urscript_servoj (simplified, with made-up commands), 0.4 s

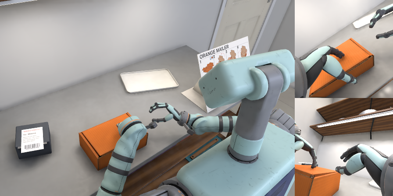R joints 21 56 -43 112 54 27 14, 473 -127 922, 42 85 -32, 62 -1 78, 26, tips 13 20 104, 18 59 105, 3 59 105. L joints 35 12 -31 122 51 -120 96, 447 10 897, 0 -31 -95, -100 1 0, 77, tips 12 5 104, 17 -84 105, 4 -85 105. Torso joints 229. Base. Camera -92 443 1669, 57 -53 -63, -61 -78 10
right: servoj([0.3618, 0.9805, -0.7477, 1.9474, 0.9363, 0.4678, 0.2459])
right: rq_move(172)
right: set_thumb([0.013, 0.020, 0.104])
right: set_index([0.018, 0.059, 0.105])
right: set_middle([0.003, 0.059, 0.105])
left: servoj([0.6064, 0.2038, -0.5486, 2.1224, 0.8872, -2.0978, 1.6725])
left: rq_move(12)
left: set_thumb([0.012, 0.005, 0.104])
left: set_index([0.017, -0.084, 0.105])
left: set_middle([0.004, -0.085, 0.105])
set_torso([0.229])
set_base([0.000, 0.000, 0.0000])

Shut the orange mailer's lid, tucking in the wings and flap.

right: servoj([0.3650, 0.9791, -0.7498, 1.9437, 0.9355, 0.4682, 0.2478])
right: rq_move(171)
right: set_thumb([0.012, 0.019, 0.104])
left: servoj([0.6438, 0.2446, -0.5632, 2.0742, 0.9783, -2.1019, 1.7280])
left: rq_move(20)
left: set_thumb([0.013, 0.005, 0.104])
left: set_index([0.017, -0.083, 0.105])
left: set_middle([0.003, -0.080, 0.106])
set_base([0.000, 0.000, 0.0003])
